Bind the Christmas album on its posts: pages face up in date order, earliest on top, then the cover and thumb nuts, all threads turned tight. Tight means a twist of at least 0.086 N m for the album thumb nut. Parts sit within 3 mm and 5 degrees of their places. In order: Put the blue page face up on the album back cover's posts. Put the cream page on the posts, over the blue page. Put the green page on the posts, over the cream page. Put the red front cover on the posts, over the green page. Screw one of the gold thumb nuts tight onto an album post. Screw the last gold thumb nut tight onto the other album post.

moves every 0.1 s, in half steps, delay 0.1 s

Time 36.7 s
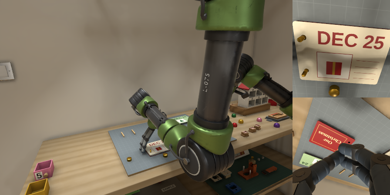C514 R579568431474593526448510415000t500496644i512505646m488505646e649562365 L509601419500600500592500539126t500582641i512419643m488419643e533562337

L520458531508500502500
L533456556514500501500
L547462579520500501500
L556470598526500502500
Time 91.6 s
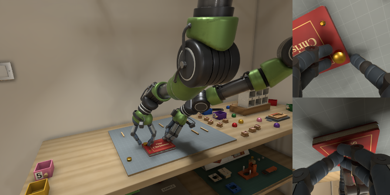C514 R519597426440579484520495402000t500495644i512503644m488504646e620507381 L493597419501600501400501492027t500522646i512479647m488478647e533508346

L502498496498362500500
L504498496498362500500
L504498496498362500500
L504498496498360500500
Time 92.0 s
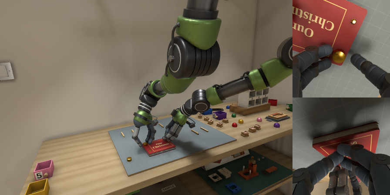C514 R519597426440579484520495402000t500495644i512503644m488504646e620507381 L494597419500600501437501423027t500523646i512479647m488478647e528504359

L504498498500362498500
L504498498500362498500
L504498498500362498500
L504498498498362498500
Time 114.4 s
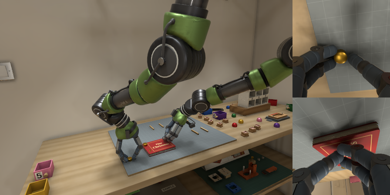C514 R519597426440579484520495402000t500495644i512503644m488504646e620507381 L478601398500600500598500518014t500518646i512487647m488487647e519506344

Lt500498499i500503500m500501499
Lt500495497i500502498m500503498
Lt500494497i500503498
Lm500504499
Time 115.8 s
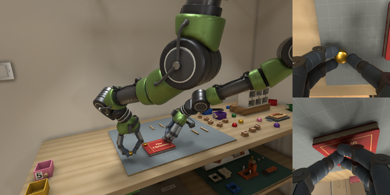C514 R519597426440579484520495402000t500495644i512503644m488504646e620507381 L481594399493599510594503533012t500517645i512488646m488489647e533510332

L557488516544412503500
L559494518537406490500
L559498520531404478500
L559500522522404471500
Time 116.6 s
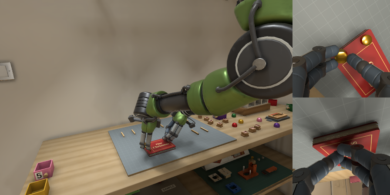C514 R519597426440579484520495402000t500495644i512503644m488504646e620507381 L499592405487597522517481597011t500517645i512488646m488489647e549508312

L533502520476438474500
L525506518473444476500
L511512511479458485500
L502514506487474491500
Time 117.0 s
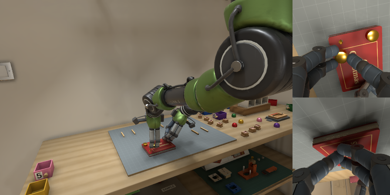C514 R519597426440579484520495402000t500495644i512503644m488504646e620507381 L504593408497600505482494598011t500517645i512488646m488489647e544509316

L498510500492486496500
Lt500495499m500505498
hold
hold
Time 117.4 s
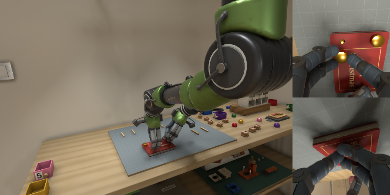C514 R519597426440579484520495402000t500495644i512503644m488504646e620507381 L504595408500600500473500596011t500517646i512488646m488489647e543510318

hold
L492500498
L482500495
L478500493
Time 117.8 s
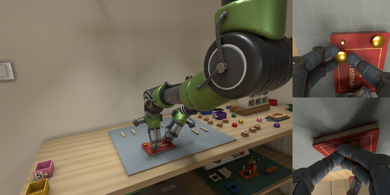C514 R519597426440579484520495402000t500495644i512503644m488504646e620507381 L503595408500600500473500596011t500517646i512488646m488489647e543510318

L480502495
L486504495
L490506497
hold
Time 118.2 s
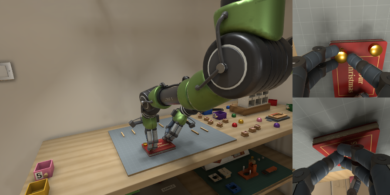C514 R519597426440579484520495402000t500495644i512503644m488504646e620507381 L500596407500600500473500596011t500517646i512488646m488489647e543510319

L498502500
L502502500
hold
L502500498
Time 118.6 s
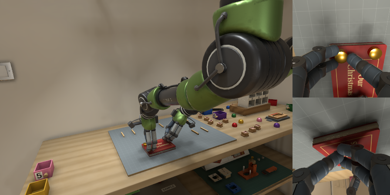C514 R519597426440579484520495402000t500495644i512503644m488504646e620507381 L499596408500600500473500596011t500517646i512488646m488489647e543510320

L502500496
L500500496
L500502498
hold
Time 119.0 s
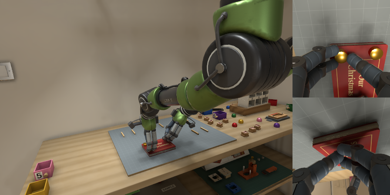C514 R519597426440579484520495402000t500495644i512503644m488504646e620507381 L499596407500600500473500596011t500517646i512488646m488489647e543510319

L502502500
L502502500
L502504500
hold
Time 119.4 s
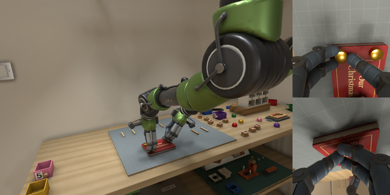C514 R519597426440579484520495402000t500495644i512503644m488504646e620507381 L499597407500600500473500596011t500517646i512488646m488489647e543510320

hold
hold
R504508498 L502500500500518500500
R504510498 L502498502500538500500
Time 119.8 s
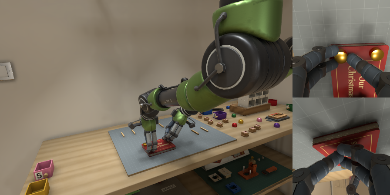C514 R519597426440579484520495402000t500495644i512503644m488504646e620507381 L500597407500600500475500597011t500517646i512488646m488489647e543510320

L502498502500564500500
R504510498 L502498502500586500500
R504510498 L502500500500608500500
L502500500500624498500
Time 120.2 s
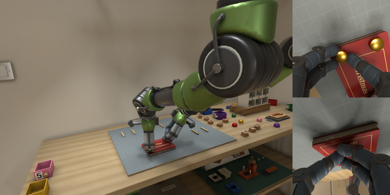C514 R519597426440579484520495402000t500495644i512503644m488504646e620507382 L500597407499600499519501598011t500517646i512488647m488489647e541510324

L502498500500632498500
L502498498500634498500
L502500498500636498500
L500500498500636498500
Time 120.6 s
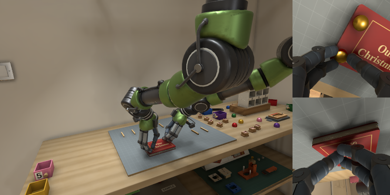C514 R519597426440579484520495402000t500495644i512503643m488504646e620507382 L500597407499600500576501565011t500516646i512487647m488489647e536510331

L502498498500636498500
L502498498498636498500
L502498498498636498500
L500500498498636498500
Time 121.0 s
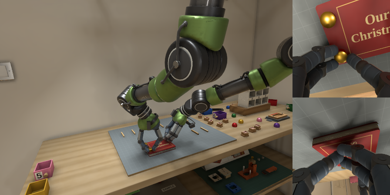C514 R519597426440579484520495402000t500495644i512503643m488504646e620507382 L500597407499600501600501491011t500516646i512487647m488489647e529508341

L500500498498634498500
L500498498498634498500
L500498498498634500500
L500500498498636500500
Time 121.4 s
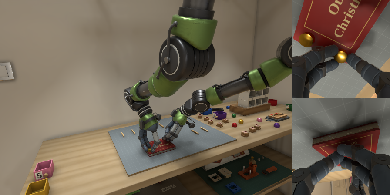C514 R519597426440579484520495402000t500495644i512503644m488504646e620507382 L499597407500600501556501417011t500516646i512487647m488489647e526506351

L500500498498636500500
L500500500498636500500
L500498498498636500500t500496499i500506498
L500498498500636500500
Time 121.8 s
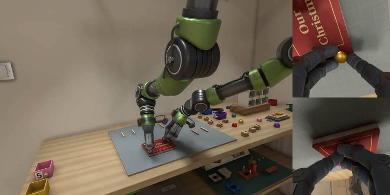C514 R519597426440579484520495402000t500495644i512503643m488504646e620507382 L499597407501600500481500402011t500516646i512487647m488489647e530507350

L500500498500636502500
L500500500500636502500
L500500500500636502500
L500500500500636500500
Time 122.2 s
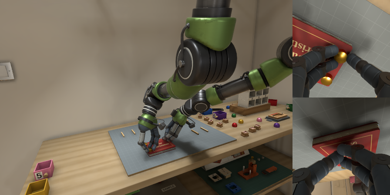C514 R519597426440579484520495402000t500495644i512503643m488504646e620507382 L499597407501600500417500444011t500516646i512487647m488489647e535509340

L500498500502636500500
L500498500502636500500
L500500500504634500500
L500500502504630500500
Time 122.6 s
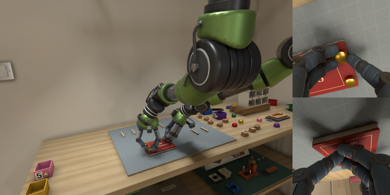C514 R519597426440579484520495402000t500495644i512503643m488504646e620507382 L499597407501600499401501510011t500516646i512488647m488489647e538510331

L500500500504620500500
L500500500504606500500
L500500500504584502500
L500500500506564500500
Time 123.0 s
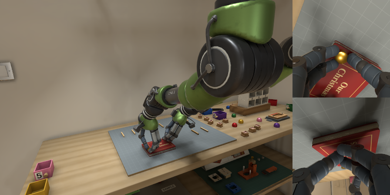C514 R519597426440579484520495402000t500495644i512503643m488504646e620507382 L499598407501600498429502571011t500517646i512488646m488489647e541510322

L500500500504538500500i500503499
hold
hold
hold
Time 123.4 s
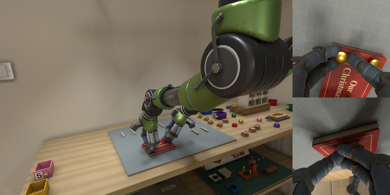C514 R519597426440578484520495402000t500495644i512503643m488504646e619507382 L499598407500600499447500585011t500517646i512488646m488489647e542510320

hold
hold
L498498502502494500500t500498499i500502499m500502499
L496498504502488500500t500501500i500501500m500501500
L496498504500480500500t500502500i500499500m500499500
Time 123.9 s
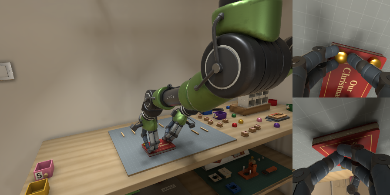C514 R519597426440579484520495402000t500495644i512503643m488504646e620507382 L499597407500600500445500584012t500517646i512488647m488489647e542510320

L496498504500470500500t500503500i500497500m500498500
L496498502500450500500t500504500i500496500m500497500
L496498502500426500500t500506500i500492500m500491499
L496498500500400500500t500503500m500491499
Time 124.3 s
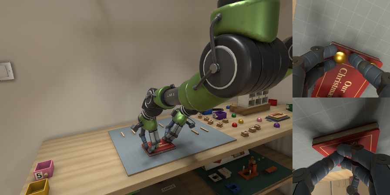C514 R519597426440579484520495402000t500495644i512503643m488504646e620507382 L499597407500600500429501570019t500521646i512484647m488485647e541510322

L498498498500382502500m500493499
L498498498502370502500i500498500m500498500
L500498498502364502500
L500498498500362502500
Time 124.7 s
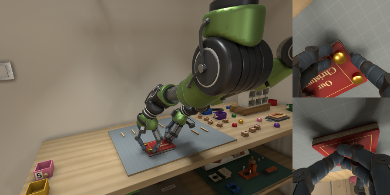C514 R519597426440579484520495402000t500495644i512503643m488504646e620507382 L499597407501600500402501520028t500523646i512479647m488478646e539510327

L502498498500360502500
L502498498498360500500
L502500496498362500500t500499499
L502500496498362498500
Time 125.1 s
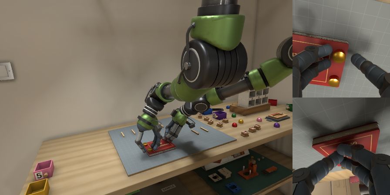C514 R519597426440579484520495402000t500495644i512503643m488504646e620507382 L499597407500600501424500435028t500523646i512478647m488478647e534509342

L504500496498362498500
L504498498498362498500
L504498498498362500500
L502498500498362500500
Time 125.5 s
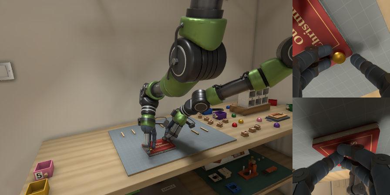C514 R519597426440579484520495402000t500495644i512503643m488504646e620507382 L500597406500600501494501400027t500522645i512478647m488478647e529506351

L502498500500362500500
L502498500500362498500
L504500500500362498500
L504500500500360498500
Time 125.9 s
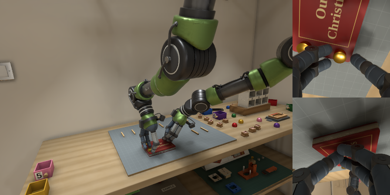C514 R519597426440579484520495402000t500495644i512503643m488504646e620507382 L500597407499600501567501426027t500522645i512478647m488478647e526506350

L504498500500360498500
L502498502500360498500
L502498502500362498500
L502498502500362498500
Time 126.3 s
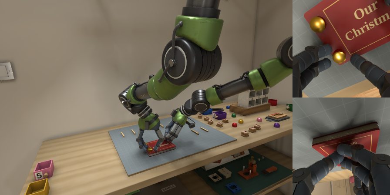C514 R519597426440579484520495402000t500495644i512503643m488504646e620507382 L500597407499600500600501498027t500522645i512478647m488478647e529508341

L500498502502362500500
L500498502502362500500
L498500502502362500500
L498500502502364500500
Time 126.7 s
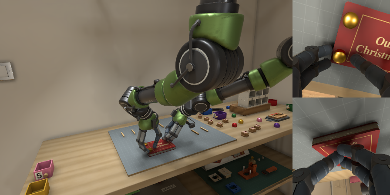C514 R519597426440579484520495402000t500495644i512503643m488504646e620507382 L500597408500600499571501571027t500522645i512478647m488478647e537510330

L498500502502366502500
L498498502502378502500
L500498502504392502500
Rt500500499 L500500500504414502500
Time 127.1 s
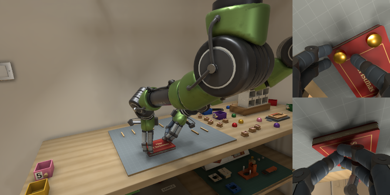C514 R519597426440579484520495402000t500495644i512503643m488504646e620507382 L499597408500600498503502600027t500522645i512478647m488478647e542510322

L500500500504434502500
L500500500502460500500
Rt500501500 L500500500502480500500
hold
